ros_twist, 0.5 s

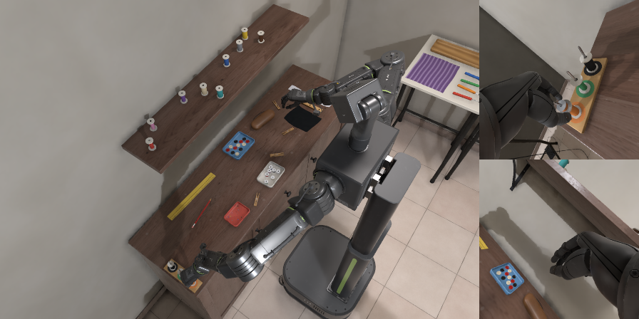R 453 -195 580, 47 17 -87, 82 30 50, 4, tips 12 31 105, 20 47 105, 5 48 105, -9 34 56, -18 33 50. L 392 594 294, 1 0 -100, -57 -82 -1, 16, tips 13 -19 105, 13 -59 105, 6 -37 62, -9 -34 54, -18 -33 49. Base. Camera -154 796 1903, 38 -41 -83, -80 -60 -7

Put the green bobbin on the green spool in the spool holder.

right_twist: {linear: {x: 0.000, y: 0.000, z: 0.000}, angular: {x: 0.00, y: 0.00, z: 0.00}}
right_gripper: {position: 0.004}
right_thumb: {thumb_x: 0.000, thumb_y: 0.000, thumb_z: 0.000}
right_index: {index_x: 0.000, index_y: 0.000, index_z: 0.000}
right_middle: {middle_x: 0.000, middle_y: 0.000, middle_z: 0.000}
right_ring: {ring_x: 0.000, ring_y: 0.000, ring_z: 0.000}
right_little: {little_x: 0.000, little_y: 0.000, little_z: 0.000}
left_twist: {linear: {x: 0.002, y: -0.041, z: 0.105}, angular: {x: 0.00, y: 0.00, z: -0.06}}
left_gripper: {position: 0.017}
left_thumb: {thumb_x: 0.000, thumb_y: 0.000, thumb_z: 0.000}
left_index: {index_x: 0.000, index_y: 0.000, index_z: 0.000}
left_middle: {middle_x: 0.000, middle_y: 0.000, middle_z: 0.000}
left_ring: {ring_x: 0.000, ring_y: 0.002, ring_z: 0.002}
left_little: {little_x: 0.000, little_y: 0.000, little_z: 0.000}
cmd_vel: {linear: {x: 0.000, y: 0.000}, angular: {z: 0.000}}
